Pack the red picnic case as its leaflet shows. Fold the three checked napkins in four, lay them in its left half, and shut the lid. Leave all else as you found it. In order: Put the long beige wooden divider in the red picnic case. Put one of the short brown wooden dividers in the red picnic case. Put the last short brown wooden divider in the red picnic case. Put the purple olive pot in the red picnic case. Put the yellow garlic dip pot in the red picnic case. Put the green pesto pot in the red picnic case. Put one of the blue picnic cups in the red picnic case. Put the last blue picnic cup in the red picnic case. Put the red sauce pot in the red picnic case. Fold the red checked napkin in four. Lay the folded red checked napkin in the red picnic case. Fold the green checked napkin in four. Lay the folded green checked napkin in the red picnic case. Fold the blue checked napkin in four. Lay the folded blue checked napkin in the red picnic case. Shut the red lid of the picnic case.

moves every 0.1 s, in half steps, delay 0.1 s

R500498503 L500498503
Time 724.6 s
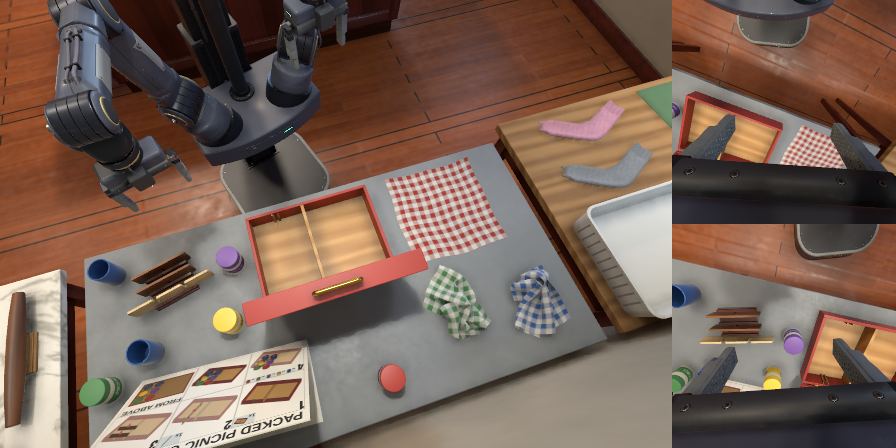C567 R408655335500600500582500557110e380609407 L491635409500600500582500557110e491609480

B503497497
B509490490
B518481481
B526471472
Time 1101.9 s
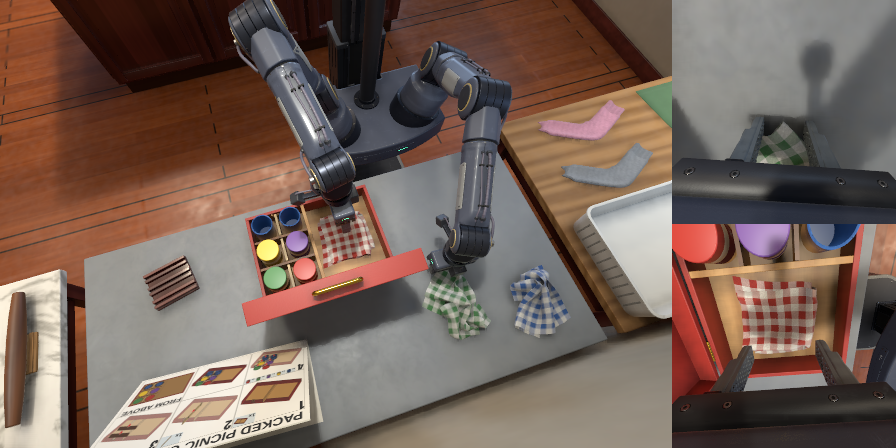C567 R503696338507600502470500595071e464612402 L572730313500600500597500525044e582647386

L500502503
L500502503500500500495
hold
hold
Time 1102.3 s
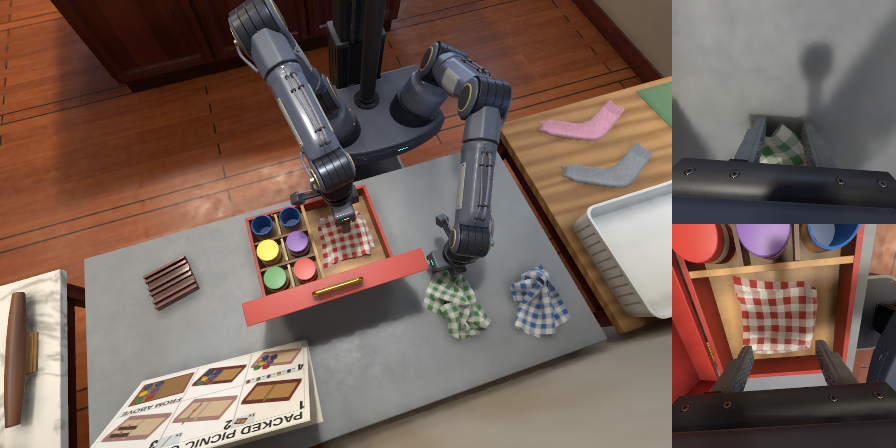C567 R503696338507600502470500595071e464612402 L572730313500600500597500525039e582647386

L502500501
L502500501500500500494
hold
L500502503
hold
L500502503500500500496
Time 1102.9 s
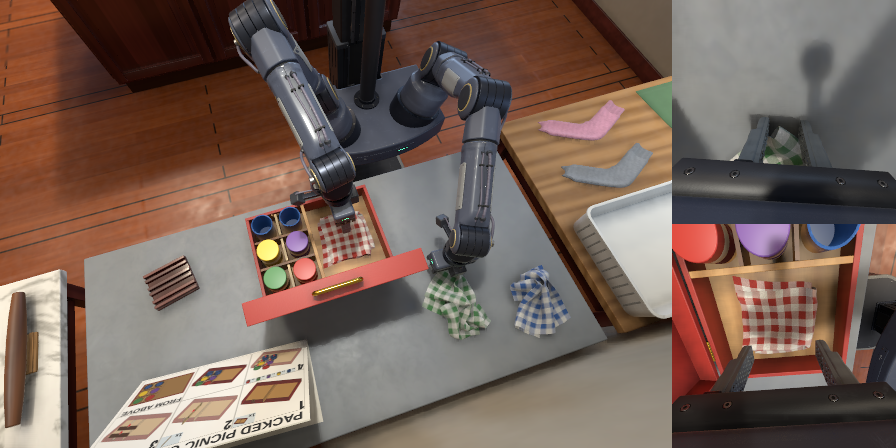C567 R503696338507600502470500595071e464612402 L572730313500600500597500525033e582647386

hold
hold
hold
L500502503500500500494
hold
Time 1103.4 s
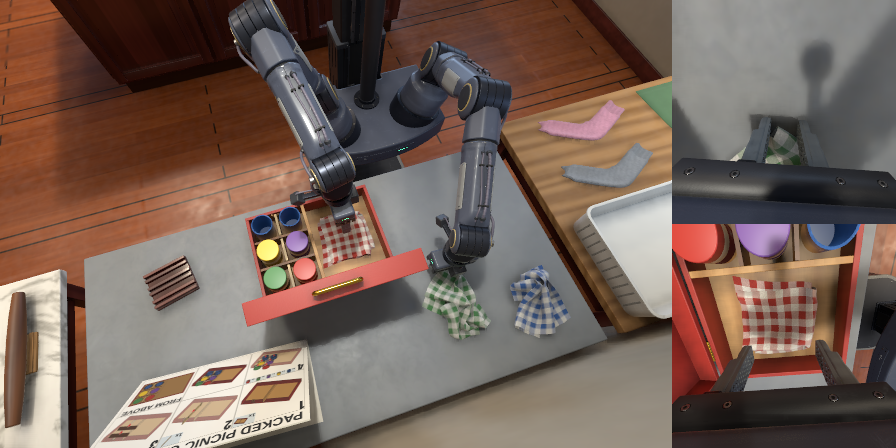C567 R503696338507600502470500595071e464612402 L572730313500600500597500525023e582647386

hold
L500500503
L500500503499500502496
hold
L500502503500500500500
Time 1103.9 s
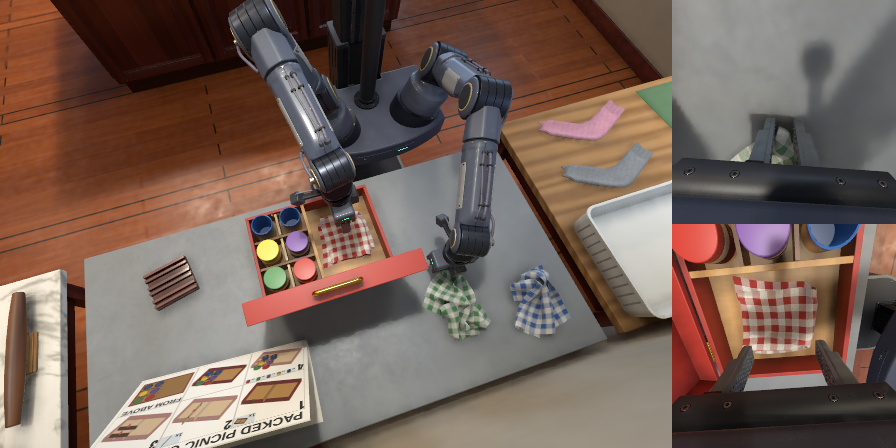C567 R503696338507600502470500595071e464612402 L572730313499600500597501525019e582646387

hold
L500502503500500500494
hold
hold
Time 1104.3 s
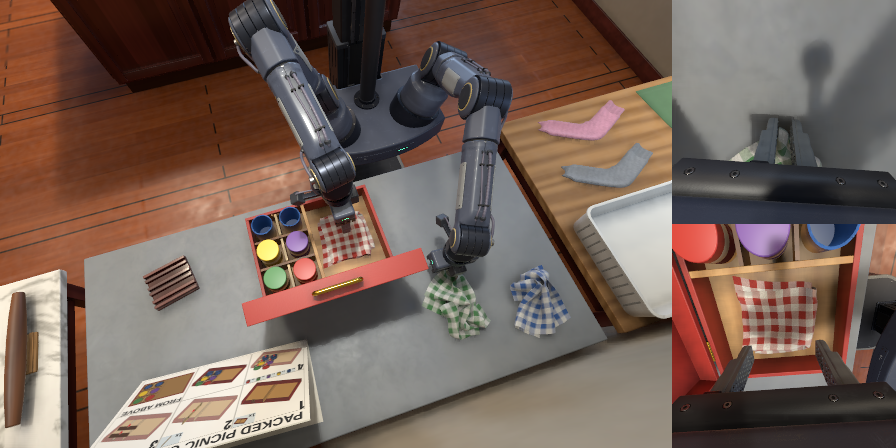C567 R503696338507600502470500595071e464612402 L572730313500600500597500525013e582646387

hold
L499502502500500500496
hold
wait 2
L499500502499500502496
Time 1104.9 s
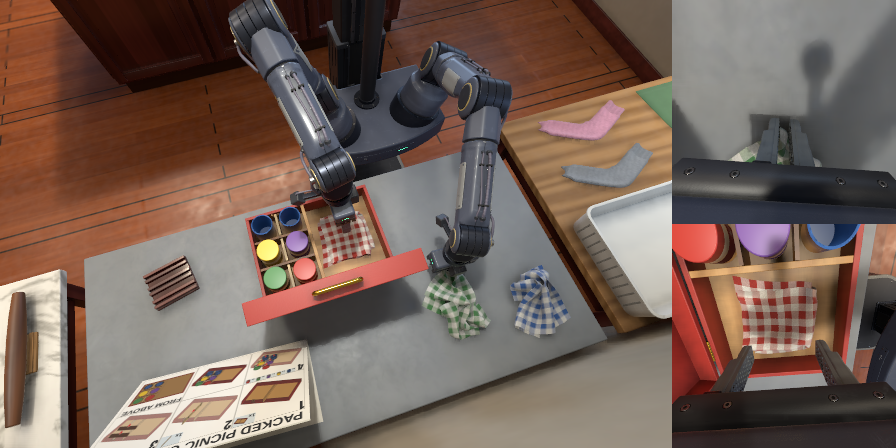C567 R503696338507600502470500595071e464612402 L572730313500600500597500525010e582646387

hold
L500502503500500500504
hold
L500502503500500500495
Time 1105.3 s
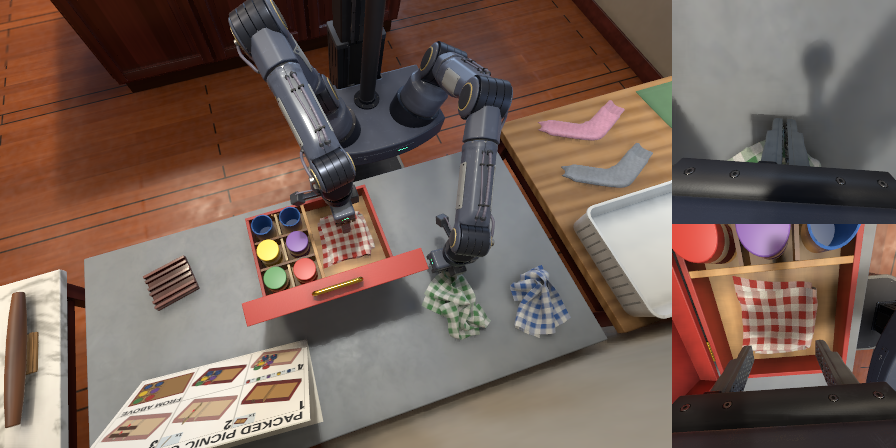C567 R503696338507600502470500595071e464612402 L572730313500600500597500525003e582646387

hold
hold
L502500504
hold
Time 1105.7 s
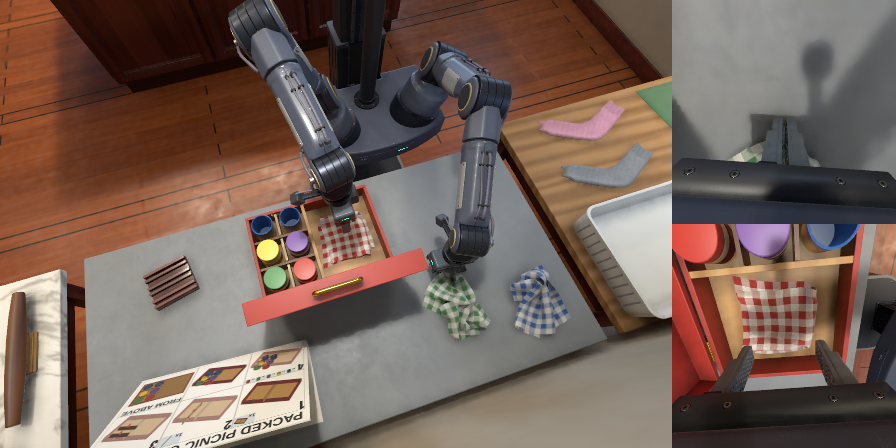C567 R503696338507600502470500595071e464612402 L572730313500600500597500525001e582646387

hold
hold
L500502503
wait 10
L499498504
L499496504
L501488506
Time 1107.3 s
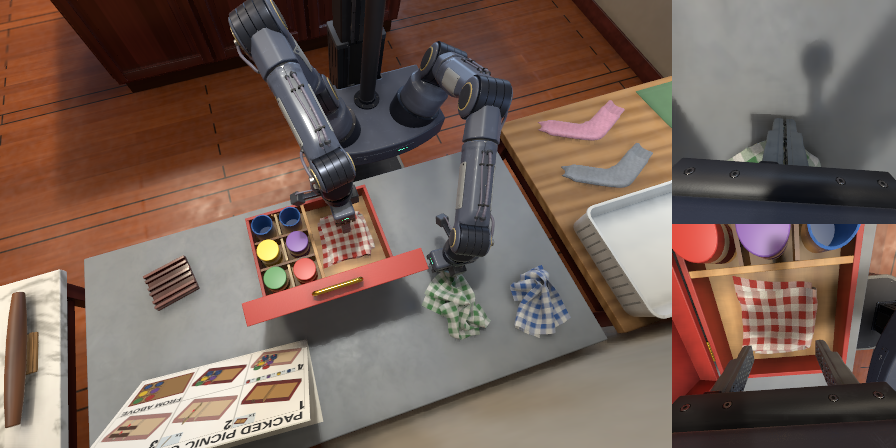C567 R503696338507600502470500595071e464612402 L572730313500600500597500525001e582646387

L501482508
L499482517497502500500
L499482524496506499500
L498484534494510501500
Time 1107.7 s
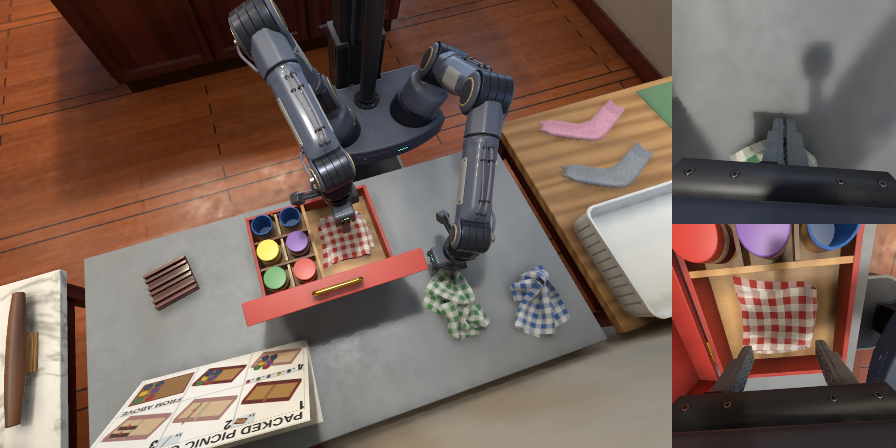C567 R503696338507600502470500595071e464612402 L571727315500600499597501523001e583641390

L497490543492510501500
L496492550492512501500
L496492553492514501500
L497494556489514501500
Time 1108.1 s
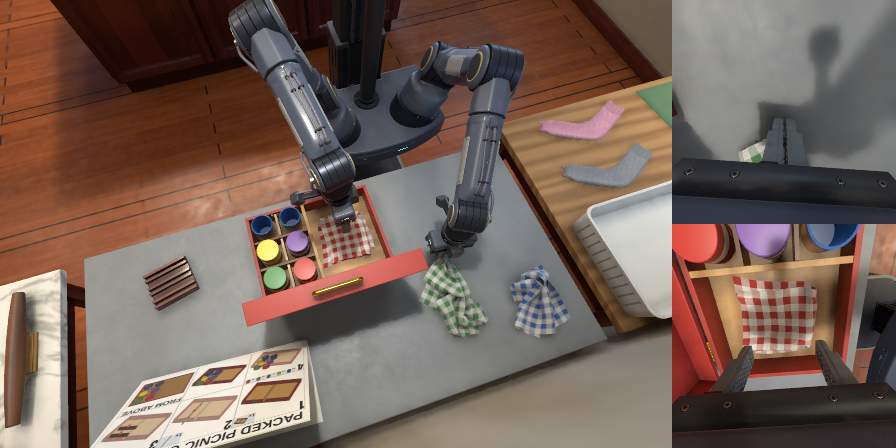C567 R503696338507600502470500595071e464612402 L571725325499600493599502515001e586631399

L497494556489514501500
L500494556489516501500
L500494556489518501500
L502492555489520501500
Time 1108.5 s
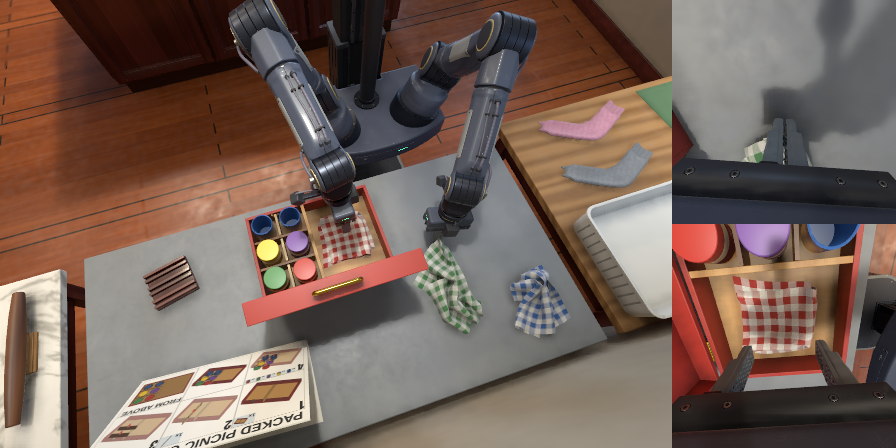C567 R503696338507600502470500595071e464612402 L570724336497599485600504503001e589622410

L504492554488520503500
L508494552486522502500
L508494555485524503500
L508492555485524503500
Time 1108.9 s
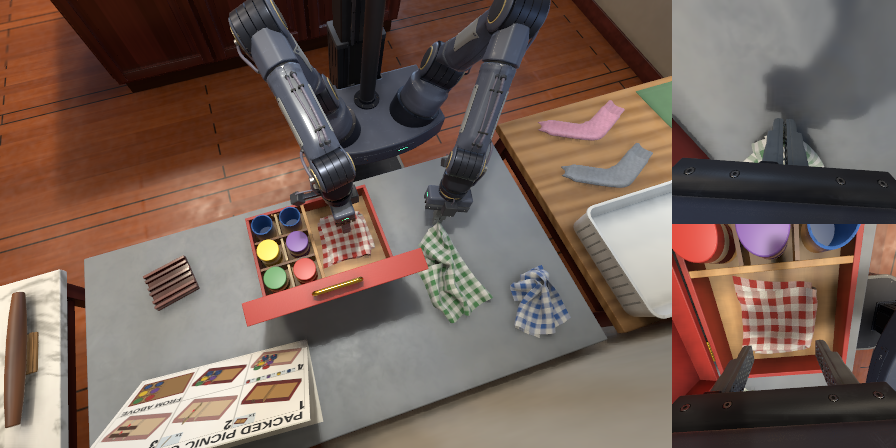C567 R503696338507600502470500595071e464612402 L571723347493597475599504487001e595616421

L508492552488524503500
L505494545489522501500
L506496538490518503500
L505496529493512502500
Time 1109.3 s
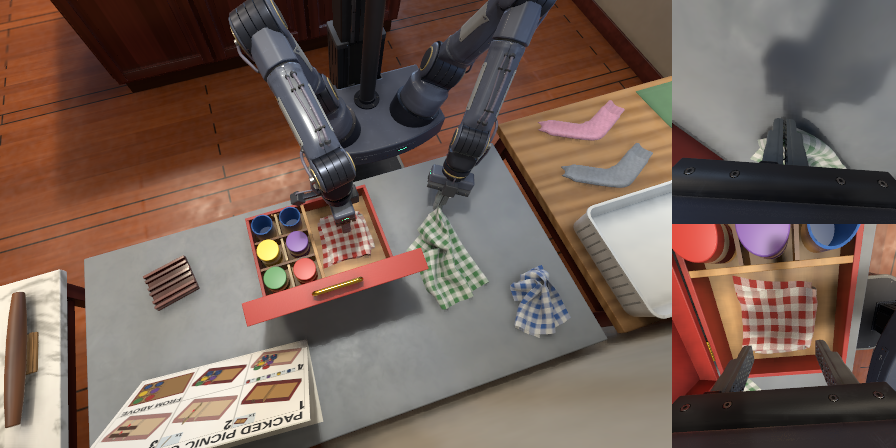C567 R503696338507600502470500595071e464612402 L572722358486594468595504470001e602613431

L504498518494508501500
L503498510
L499498504
hold
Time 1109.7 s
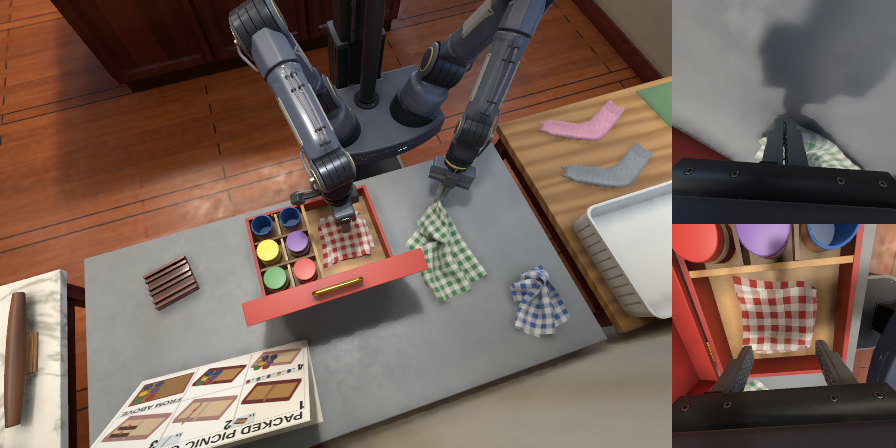C567 R503696338507600502470500595071e464612402 L573721361484592465594504465001e603613433

hold
R509498502500502500500
R520500500500502500472
R534502499500504503500
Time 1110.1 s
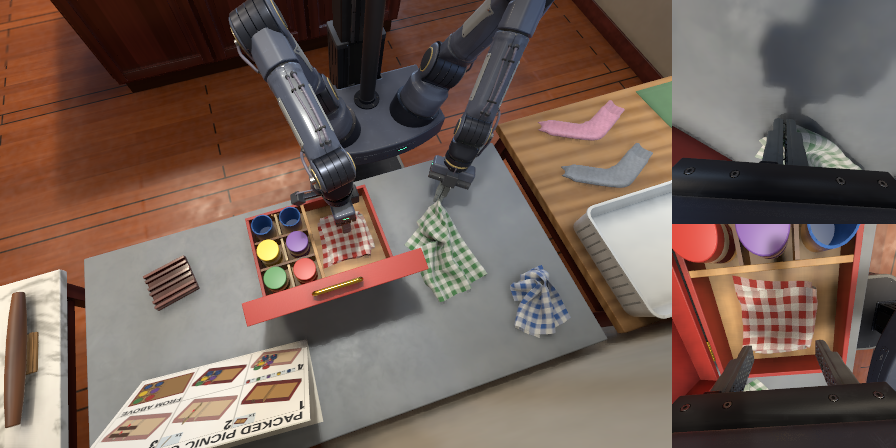C567 R504696338507600502471500596071e464612401 L573721361484592466594504465001e603613433

R548504497500506503500
R565504495499508502500
R573506494499508502500
R575510495500508503500e547506466
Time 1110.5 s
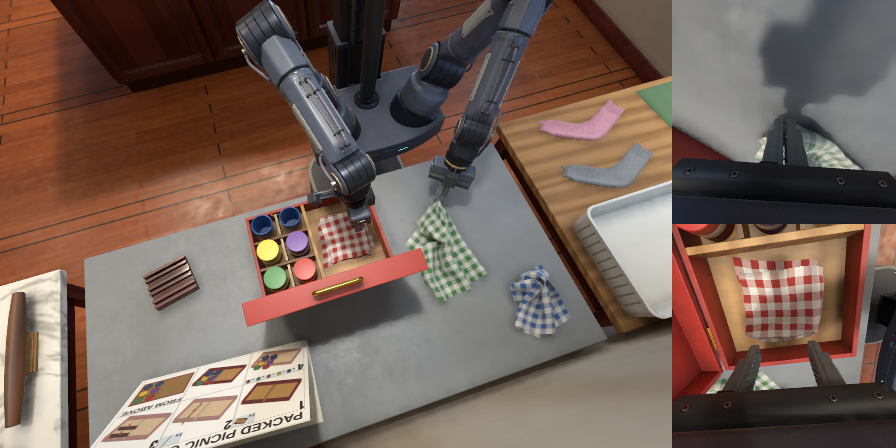C567 R516697336505600501475500597043e470614395 L573721361484592466594504465001e603613433

R573514494500510503500
R566518494499510502500
R561524494499510502500
R552530492498510503500
